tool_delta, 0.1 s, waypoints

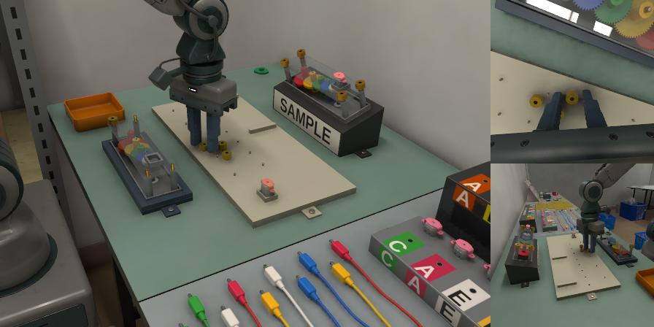R -67 426 756, 0 100 0, -80 -1 59, 28. Camera 1275, 1 53 85, 100 -1 0

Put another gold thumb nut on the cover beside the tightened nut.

R500500500500500500492
